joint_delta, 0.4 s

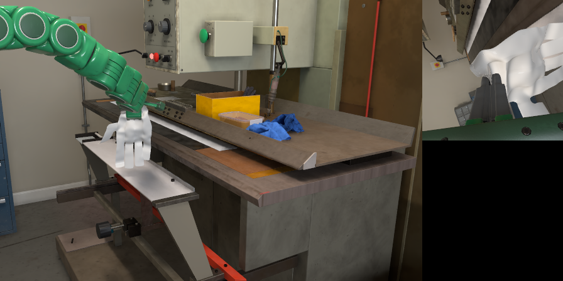R joints -7 17 -4 18 -88 -17 -25, 834 402 1016, 34 85 -40, -15 -38 -92, 2. Camera 306 -976 1295, 51 82 -25, 85 -52 1

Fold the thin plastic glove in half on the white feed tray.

R495505502498511505486503
